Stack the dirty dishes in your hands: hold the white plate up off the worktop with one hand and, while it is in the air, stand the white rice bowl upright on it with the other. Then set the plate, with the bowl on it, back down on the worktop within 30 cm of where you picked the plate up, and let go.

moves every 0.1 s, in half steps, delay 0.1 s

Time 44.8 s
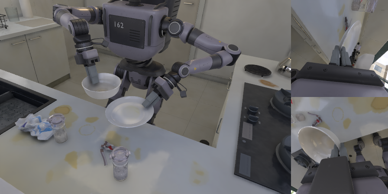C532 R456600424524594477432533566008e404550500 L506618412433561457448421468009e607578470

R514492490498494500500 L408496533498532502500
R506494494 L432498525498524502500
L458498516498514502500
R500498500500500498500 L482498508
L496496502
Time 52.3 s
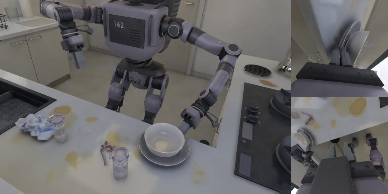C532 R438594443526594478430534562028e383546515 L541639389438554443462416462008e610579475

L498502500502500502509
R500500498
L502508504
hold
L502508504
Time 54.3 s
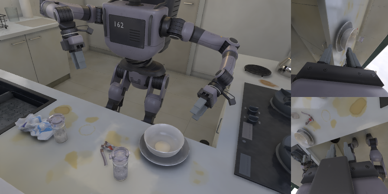C532 R438594443526594478430534562028e383546515 L559620405438554444462416461045e619579502

L512484510500500500500e494526522
hold
L500498500
hold
hold
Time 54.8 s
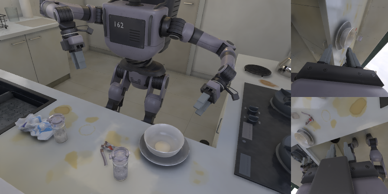C532 R438594443526594478430534562028e383546515 L561618407438554444462416461045e618585507

hold
hold
hold
hold
hold
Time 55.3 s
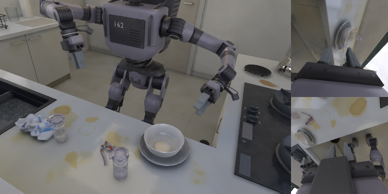C532 R438594443526594478430534562028e383546515 L561618407438554444462416461045e618585508

hold
hold
hold
hold
hold
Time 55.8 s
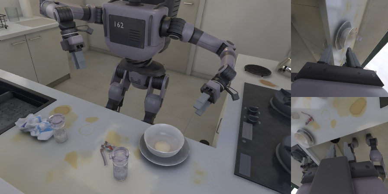C532 R438594443526594478430534562028e383546515 L561618407438554444462416461045e618585508

hold
hold
hold
hold
hold
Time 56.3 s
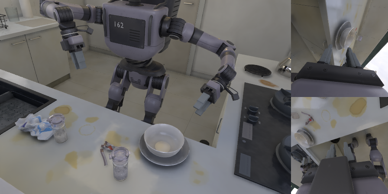C532 R438594443526594478430534562028e383546515 L561618407438554444462416461045e618585508

done
